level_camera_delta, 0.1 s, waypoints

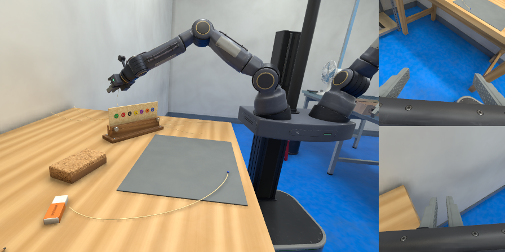R -370 185 1053, -70 57 43, 53 0 85, 15. L 650 139 628, -69 60 -39, -55 -10 83, 110. Camera 1077, 2 31 95, 100 -7 0

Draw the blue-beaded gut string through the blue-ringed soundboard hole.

R500499501500500499500 L500500500500500500500
